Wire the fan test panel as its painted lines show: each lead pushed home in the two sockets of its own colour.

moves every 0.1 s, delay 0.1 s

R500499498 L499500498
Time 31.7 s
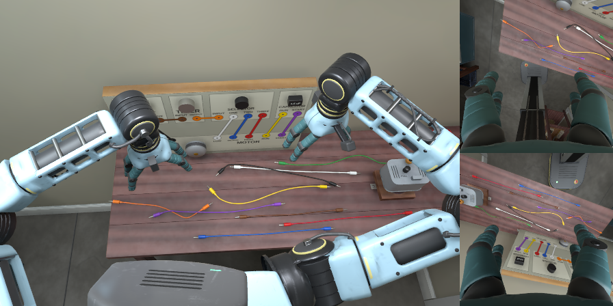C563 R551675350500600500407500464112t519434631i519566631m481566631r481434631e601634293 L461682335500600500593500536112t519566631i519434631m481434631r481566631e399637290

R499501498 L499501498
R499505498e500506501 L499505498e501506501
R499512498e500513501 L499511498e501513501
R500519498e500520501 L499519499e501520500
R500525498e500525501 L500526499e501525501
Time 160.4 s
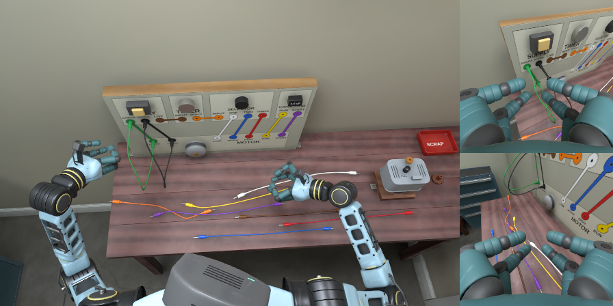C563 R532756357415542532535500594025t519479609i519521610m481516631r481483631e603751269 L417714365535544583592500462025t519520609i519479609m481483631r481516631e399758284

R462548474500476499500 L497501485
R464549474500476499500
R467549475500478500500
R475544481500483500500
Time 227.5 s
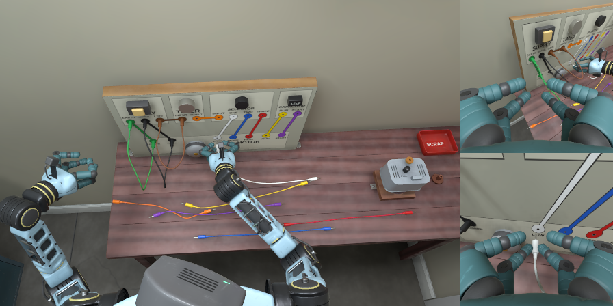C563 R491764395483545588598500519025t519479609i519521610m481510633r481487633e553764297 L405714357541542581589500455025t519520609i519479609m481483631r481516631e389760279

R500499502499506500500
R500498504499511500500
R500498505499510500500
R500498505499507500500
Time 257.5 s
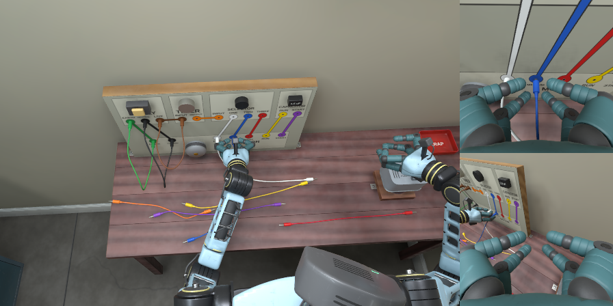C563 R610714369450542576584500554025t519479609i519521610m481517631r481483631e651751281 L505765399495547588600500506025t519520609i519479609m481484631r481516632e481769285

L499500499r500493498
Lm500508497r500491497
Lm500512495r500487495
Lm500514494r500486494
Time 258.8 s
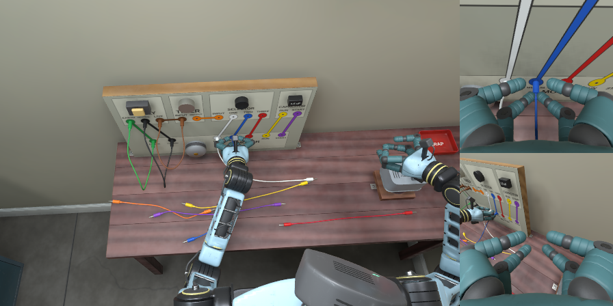C563 R610714368450542576584500554025t519479609i519521610m481517631r481483631e651751281 L505765401495548588600500506025t519520609i519479609m481491630r481508630e481768287

L498501513501500500500m500510497r500493497
Lm500511497r500490497
L498501512
L498501511m500510498r500491498
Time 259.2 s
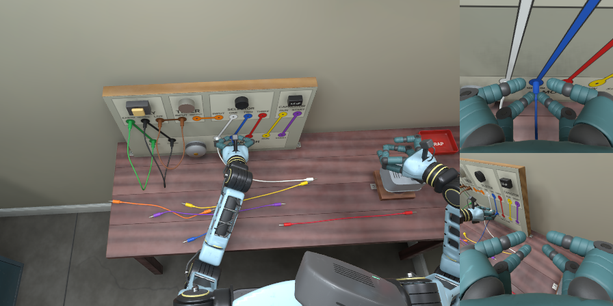C563 R610714367450542576584500554025t519479609i519521610m481517631r481483631e651751281 L505765401495549587600500506025t519520609i519479609m481491630r481508630e482768288

L498500507
L498500502
L499500499
L499500496
L499500496m500506497r500495498
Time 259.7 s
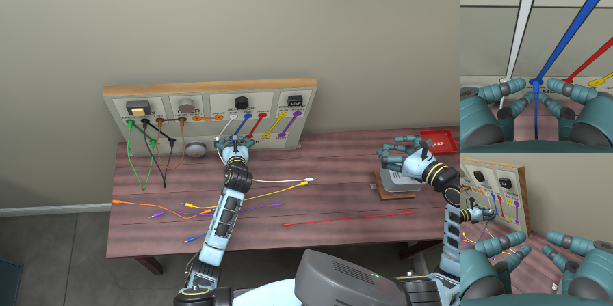C563 R610714368451542576584500554025t519479609i519521610m481517631r481483631e651751281 L505765401495548587600500506025t519520609i519479609m481491631r481508631e482768287

Lm500510495r500492496
Lm500512494r500489494
Lm500514493r500486493
Lm500515492r500485492
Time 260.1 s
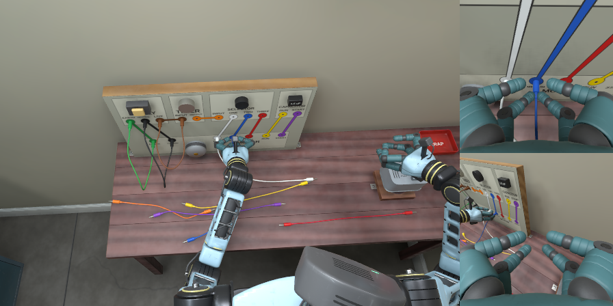C563 R610715369451542576584500554025t519479609i519521610m481517631r481483631e651751281 L505765400495547588600500506025t519520609i519479609m481491631r481508630e481769286

hold
Lm500501497r500501498
Lm500493499r500507499
Lm500493499
Lm500492499r500507499
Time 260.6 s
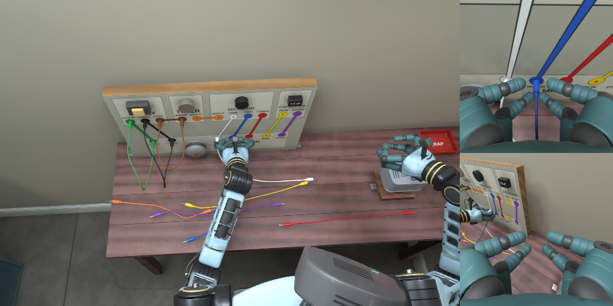C563 R610714369450542576584500554025t519479609i519521610m481517631r481483631e651751281 L505765400495547588600500506025t519520609i519479609m481487629r481513629e481769286

Lm500495501r500506501
Lm500498501r500503501
Lm500500502r500501502
Lr500499501
hold
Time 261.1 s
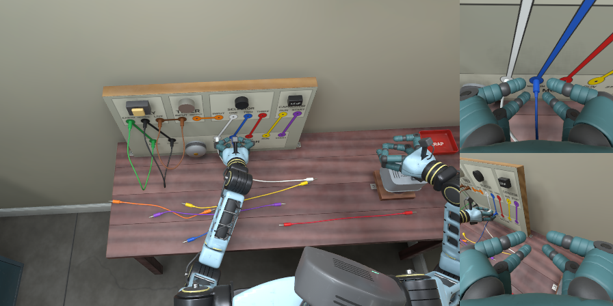C563 R610714369451542576584500554025t519479609i519521610m481517631r481483631e651751281 L505765400495547588600500506025t519520609i519479609m481483631r481518631e481769286

hold
L502486489500502500500
L505473479500505500500e493501497
L513464470499513500500e486500497
L522464467498522500500e480499499
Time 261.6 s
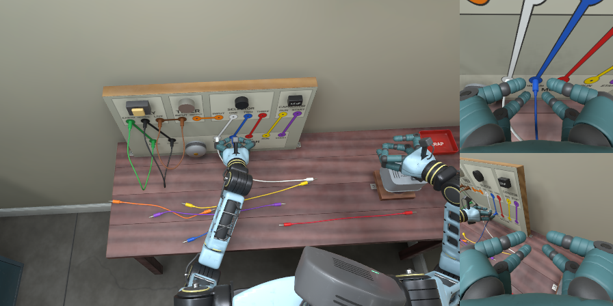C563 R610715369450542576584500554025t519479609i519521610m481517631r481483631e651751281 L506762397497547588600500504025t519520609i519479609m481483631r481517631e481769285

L531474470497530500500e477497502
L538487475497536500500
L542500481497538501500
L544509485497539501500
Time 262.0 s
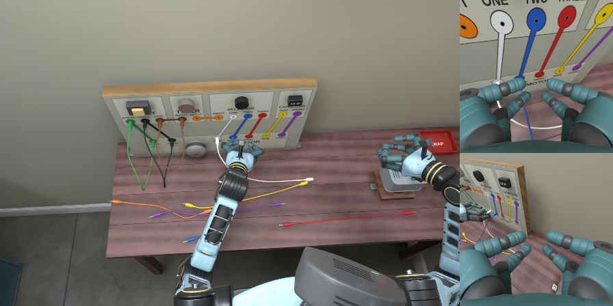C563 R610714368450542576584500555025t519479609i519521610m481517631r481483631e651751281 L515753388520549585597500477025t519520609i519479609m481483631r481517631e474769285

L546518488497540501500
L547524489497540501500
L547528491498539501500
L548532492498539501500
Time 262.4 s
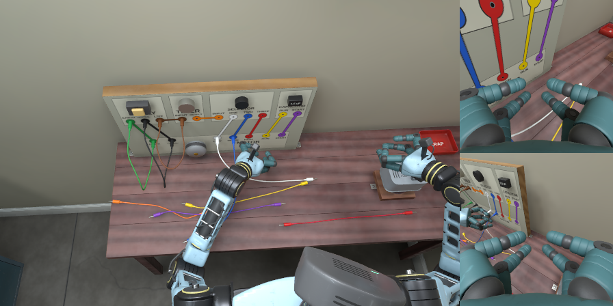C563 R610714369451542576584500554025t519479609i519521610m481517631r481483631e651751281 L530758384552553567579501438025t519520609i519479609m481483631r481517631e469766289

L548536492498539502500
L549538492498539502500
L549542491498539502500
L547544491498537502500
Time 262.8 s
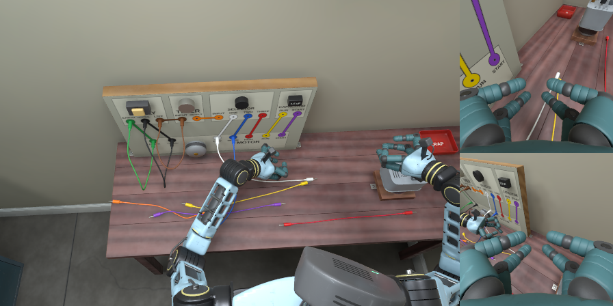C563 R610714369451542576584500554025t519479609i519521610m481517631r481483631e651751281 L546769381573556539546501411025t519520609i519479609m481483631r481517631e470762296

L537540492499529502500
L525533493500520502500
L513522495500511501500
L505513497
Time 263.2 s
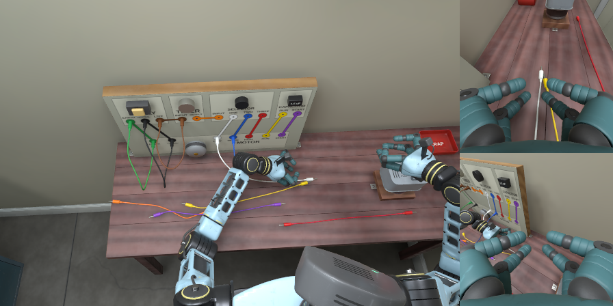C563 R610715369451542576584500554025t519479609i519521610m481517631r481483631e651751281 L560782378581558511514500401025t519520609i519479609m481483631r481517631e479758305

L501506498
hold
hold
hold
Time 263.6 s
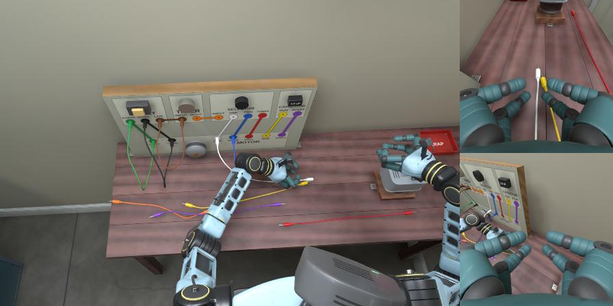C563 R610714369451542576584500554025t519479609i519521610m481517631r481483631e651751281 L561786377581558507509500400025t519520609i519479609m481483631r481517631e480757306

hold
L499506500501499500500
L499512501501498500500
L499516500
L499515500
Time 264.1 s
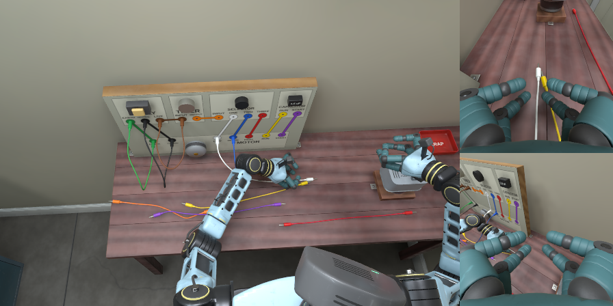C563 R610714369451542576584500554025t519479609i519521610m481517631r481483631e651751281 L561787378581559508510500401025t519520609i519479609m481483631r481517631e481757305

L499512499
L500508499
L503504498
L506502497500500498500
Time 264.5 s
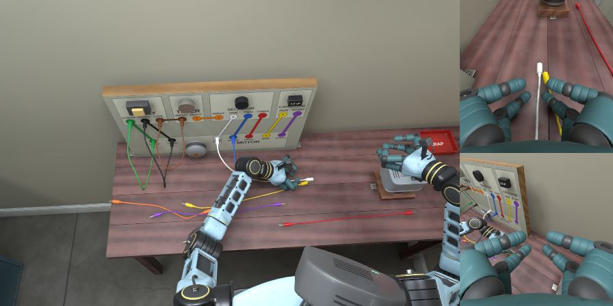C563 R610714369451542576584500554025t519479609i519521610m481517631r481483631e651751281 L561792378581558509511500401025t519520609i519479609m481483631r481517631e482758305

L511501495500500496500
L515500494500500495500
L519500495501500494500r500501501
L521500497501500493500
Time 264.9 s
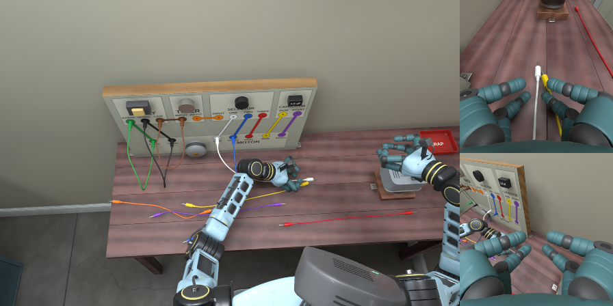C563 R610714368451542576584500554025t519479609i519521610m481517631r481483631e651751281 L564792377582556509511500401025t519520609i519479609m481483631r481516631e483759304

L521500499501500493500r500501502
L520500501500500493500r500502502
L517500502501500494500
L515500501r500503500
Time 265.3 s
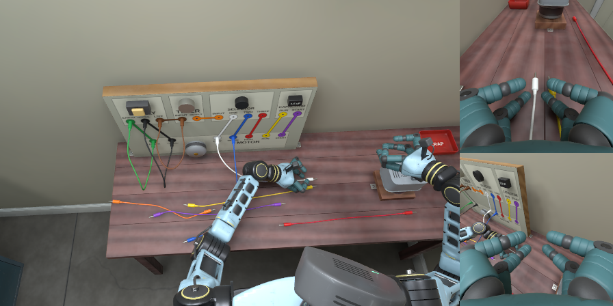C563 R610714369451542576584500554025t519479609i519521610m481517631r481483631e651751281 L571792377586550510511500401025t519520609i519479609m481483631r481516632e488759304

L510500501501499497500
L507500500r500502498
Lr500501498
L501500499500500499500r500500498
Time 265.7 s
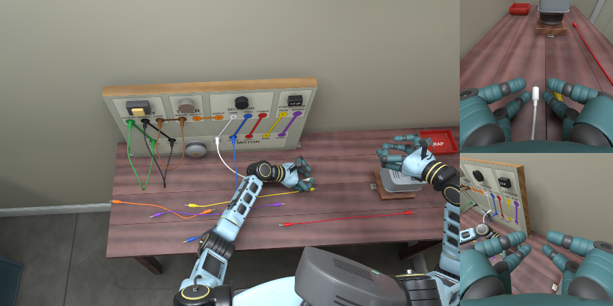C563 R610714369451542576584500554025t519479609i519521610m481517631r481483631e651751281 L575792377588546510511500401025t519520609i519479609m481483631r481518631e491758304

Lr500499499
Lr500499501
hold
Lm500501500
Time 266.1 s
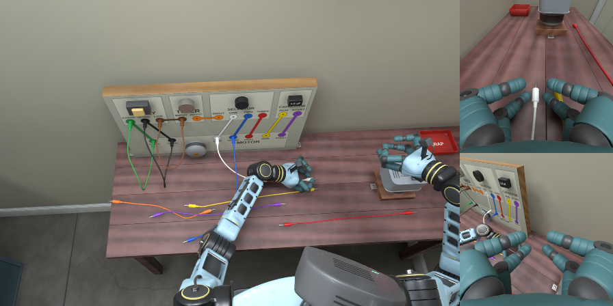C563 R610714369451542576584500554025t519479609i519521610m481517631r481483631e651751281 L575792377588546510511500401025t519520609i519479609m481483631r481518630e491758304

hold
hold
Lr500499501
Lm500508500r500493501
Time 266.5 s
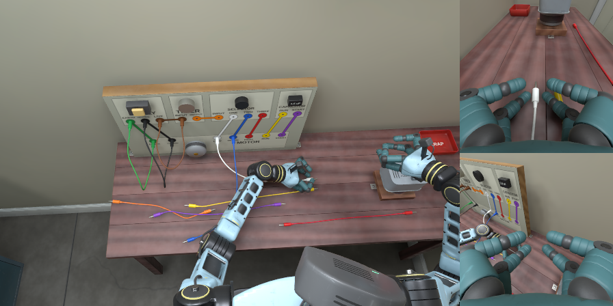C563 R610714369451542576584500554025t519479609i519521610m481517631r481483631e651751281 L575792377588546510511500401025t519520609i519479609m481483631r481517631e491758304

Lm500508501
hold
L500500500
Lr500497500
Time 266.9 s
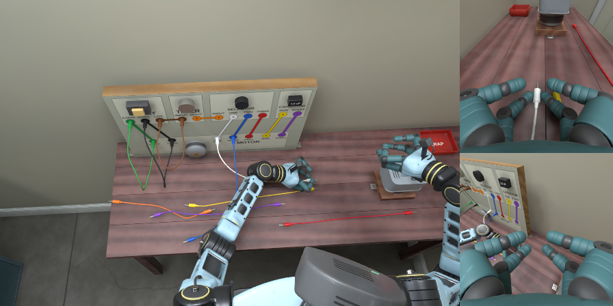C563 R610714368451542576584500554025t519479609i519521610m481517631r481483631e651751281 L575792377588546510511500401025t519520609i519479609m481489632r481514632e491758304

Lm500503499
hold
hold
hold
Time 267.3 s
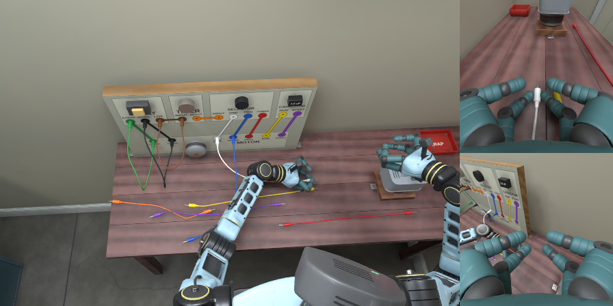C563 R610714368451542576584500554025t519479609i519521610m481517631r481483631e651751281 L575792377588546510511500401025t519520609i519479609m481489633r481514633e491758304

hold
Lm500508497r500489497
Lm500511496r500487496
Lm500513494r500487496
hold
Lm500513494
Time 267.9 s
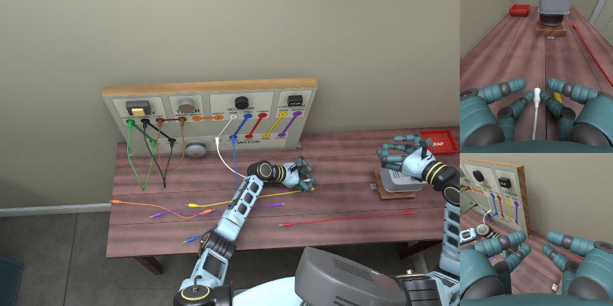C563 R610714368451542576584500554025t519479609i519521610m481517631r481483631e651751281 L575792377588546510511500401025t519520609i519479609m481490632r481513633e491758304

Lm500513494
Lm500514493
hold
Lm500514493
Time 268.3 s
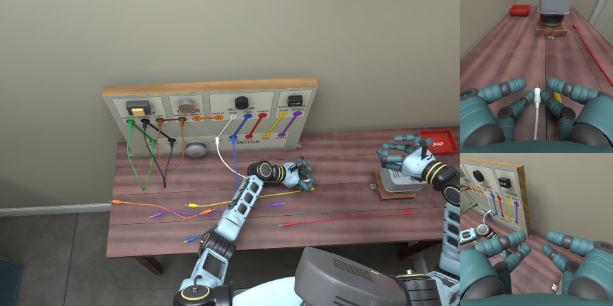C563 R610714368451542576584500554025t519479609i519521610m481517631r481483631e651751281 L575792377588546510511500401025t519520609i519479609m481491632r481513633e491758304

hold
hold
L495485500500496500500
L490469501500491500500
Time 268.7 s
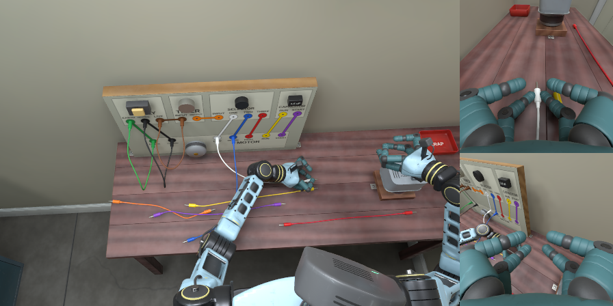C563 R610714369451542576584500554025t519479609i519521610m481517631r481483631e651751281 L575792378588546510511500401025t519520609i519479609m481491631r481513633e491758304

L480454503500484501500
L472446503500478501500
L465443503500474501500
L462442502500471500500
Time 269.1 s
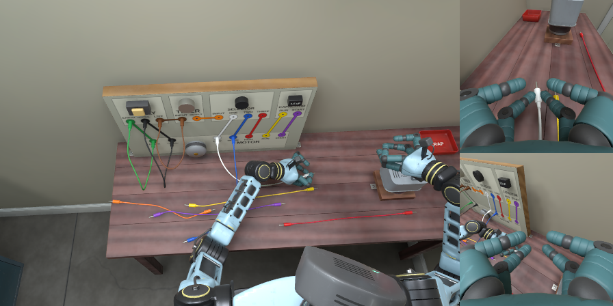C563 R610714369450542576584500555025t519479609i519521610m481517631r481483631e651751281 L570781379585547522525500403025t519520609i519479609m481492631r481514634e485761301

L460442501500471500500
L458443500500470500500
L456444500500471500500
L453446501500470500500
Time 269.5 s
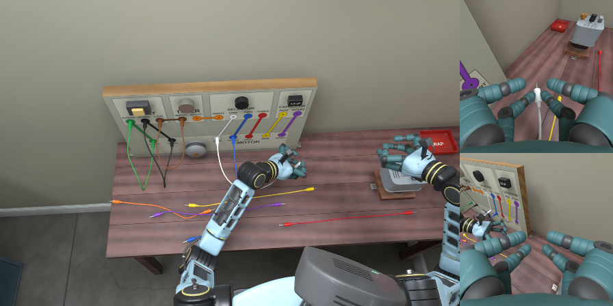C563 R610714369450542576584500555025t519479609i519521610m481517631r481483631e651751281 L558763380574548547554500416025t519520609i519479609m481492631r481514634e478764295

L451448501500470500500
L449450502500470500500
L447454502499470500500
L445457504499470500500
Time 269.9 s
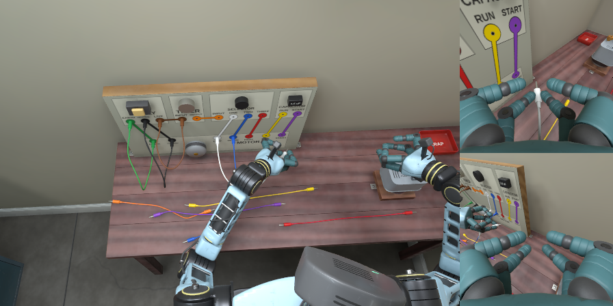C563 R610714369450542576584500555025t519479609i519521610m481517631r481483631e651751281 L543746381555549568578500437025t519520609i519479609m481492631r481514634e477765294

L442463507499470500500
L439468511499470500500
L438478517499470501500
L440486523499472501500e495489516
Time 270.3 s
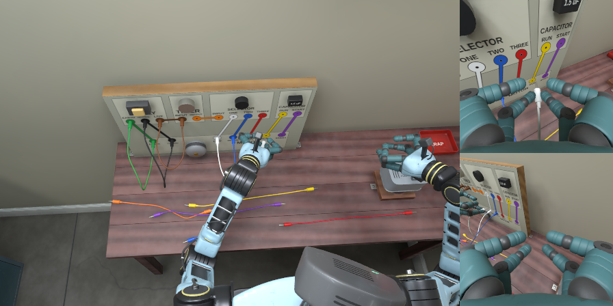C563 R610714369450542576584500554025t519479609i519521610m481517631r481483631e651751281 L525734384531549581594499465025t519520609i519479609m481492631r481514634e478763297

L450494527499478501500
L463498527499484500500
L477500522499490500500
L487501515
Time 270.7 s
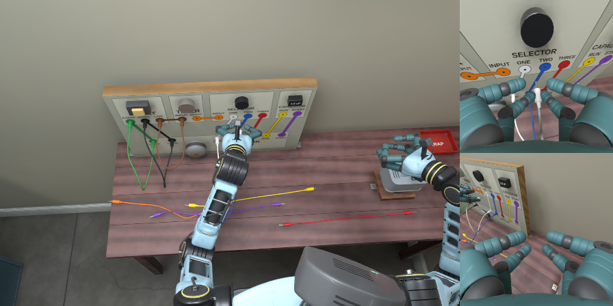C563 R610714369451542576584500554025t519479609i519521610m481517631r481483631e651751281 L508730392509550586599499490025t519520609i519479609m481492631r481514634e477760301

L493500508
L496500504
hold
L499500500
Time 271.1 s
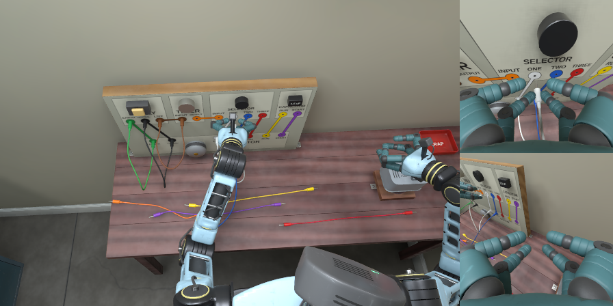C563 R610714369451542576584500554025t519479609i519521610m481517631r481483631e651751281 L505731396505551586600499494025t519520609i519479609m481492631r481514634e477759303

hold
hold
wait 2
L499500501
L499500504499500500500
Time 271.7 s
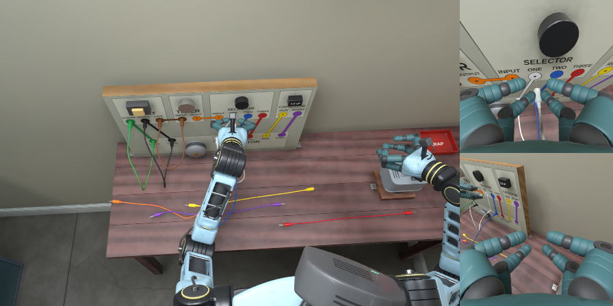C563 R610714369451542576584500554025t519479609i519521610m481517631r481483631e651751281 L505731397505551586600499494025t519520609i519479609m481492631r481514634e477759303

L498500506498500500500
L498500506
L498500506
L498500505
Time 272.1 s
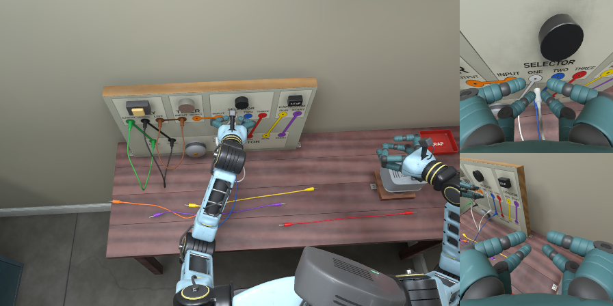C563 R610714369451542576584500554025t519479609i519521610m481517631r481483631e651751281 L505731399505552585600499494025t519520609i519479609m481492631r481514634e478758305

L499499505
L499499505
L499499505
L498499505
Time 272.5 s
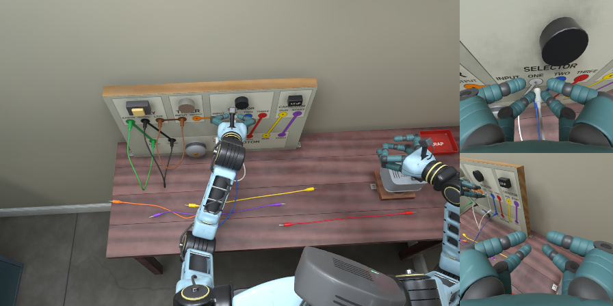C563 R610714369451542576584500554025t519479609i519521610m481517631r481483631e651751281 L504731401505553585600499494025t519520609i519479609m481492631r481514634e478757306

L498499506
L498500507
L499500506
L499500505
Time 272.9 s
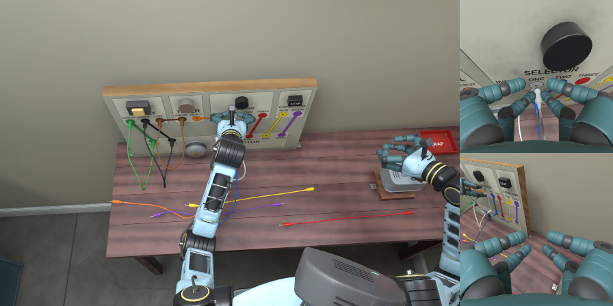C563 R610714368450542576584500554025t519479609i519521610m481517631r481483631e651751281 L504731402505553585600500494025t519520609i519479609m481492631r481514634e478756307

hold
hold
hold
Lm500493499r500499500
Lr500499500
